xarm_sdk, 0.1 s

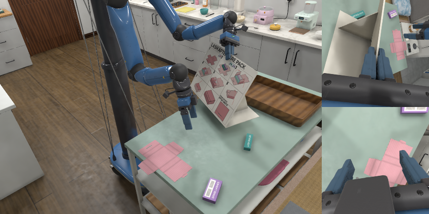R 461 -462 194, 25 -16 -96, -2 -99 16, 94. L 587 -85 325, 9 -75 -65, -72 -50 48, 7. Base. Camera 630 -1320 897, -27 77 -58, 96 28 -8
right.set_servo_cartesian([460.9, -461.9, 193.7, 170.7, -14.2, 1.1])
right.set_gripper_position(850)
left.set_servo_cartesian([586.8, -85.4, 324.6, 143.8, -35.9, -31.8])
left.set_gripper_position(65)
base.move(0.0, 0.0, 0.0)

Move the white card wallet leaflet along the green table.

right.set_servo_cartesian([460.9, -460.8, 194.2, 170.6, -14.2, 1.2])
left.set_servo_cartesian([587.0, -84.1, 325.2, 143.4, -35.9, -31.5])
left.set_gripper_position(2)
base.move(-0.1, -1.4, 0.3)
